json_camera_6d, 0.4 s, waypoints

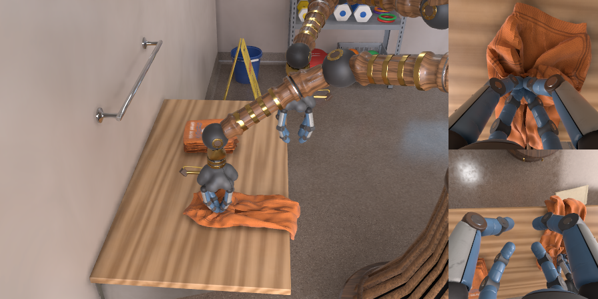R 244 -51 1600, 2 89 45, -76 31 -57, 50, tips 0 -35 179, 35 0 179, 0 35 179, -35 0 179. L -17 192 1544, 3 82 57, -65 -42 63, 0, tips 0 11 178, 10 0 180, 0 -8 180, -12 -2 179. Base. Camera 1080, -3 -82 -57
{"right": {"position": [0.244, -0.051, 1.600], "rotation": [0.645, 0.335, -0.687, -0.764, 0.306, -0.568], "gripper": 0.050, "thumb": [0.000, -0.035, 0.179], "index": [0.035, 0.000, 0.179], "middle": [0.000, 0.035, 0.179], "ring": [-0.035, 0.000, 0.179]}, "left": {"position": [-0.017, 0.192, 1.544], "rotation": [-0.755, 0.398, -0.520, -0.654, -0.416, 0.632], "gripper": 0.000, "thumb": [0.000, 0.011, 0.178], "index": [0.010, 0.000, 0.180], "middle": [0.000, -0.008, 0.180], "ring": [-0.012, -0.002, 0.179]}, "base": [0.000, 0.000, 0.000]}

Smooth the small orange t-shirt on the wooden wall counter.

{"right": {"position": [0.245, -0.051, 1.600], "rotation": [0.645, 0.335, -0.687, -0.764, 0.306, -0.568], "gripper": 0.050, "thumb": [0.000, -0.035, 0.179], "index": [0.035, 0.000, 0.179], "middle": [0.000, 0.035, 0.179], "ring": [-0.035, 0.000, 0.179]}, "left": {"position": [-0.017, 0.196, 1.546], "rotation": [-0.755, 0.398, -0.521, -0.655, -0.417, 0.631], "gripper": 0.000, "thumb": [0.000, -0.012, 0.163], "index": [-0.028, 0.000, 0.152], "middle": [0.000, 0.028, 0.151], "ring": [0.024, 0.000, 0.153]}, "base": [0.000, 0.000, 0.000]}
